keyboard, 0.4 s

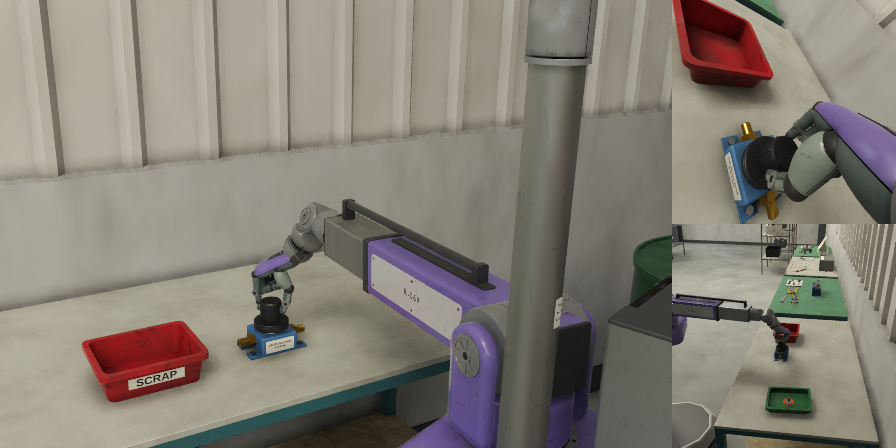R -137 664 1480, 1 100 1, -94 1 35, 17, tips 15 20 121, 15 73 123, 7 32 70, -8 29 65, -17 31 57. Camera 759, 0 31 95, 100 -1 0

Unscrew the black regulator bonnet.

> d1 s1 q43 x15
